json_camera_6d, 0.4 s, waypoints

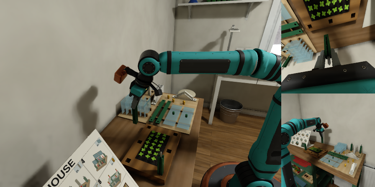R -27 53 742, -27 77 58, -42 45 -79, 19. Camera 620, -4 -88 -47
{"arm": {"position": [-0.027, 0.053, 0.742], "rotation": [0.865, 0.459, -0.200, -0.420, 0.447, -0.790], "gripper": 0.019}}

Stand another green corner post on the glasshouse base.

{"arm": {"position": [-0.057, 0.139, 0.635], "rotation": [0.866, 0.455, -0.207, -0.423, 0.443, -0.791], "gripper": 0.000}}
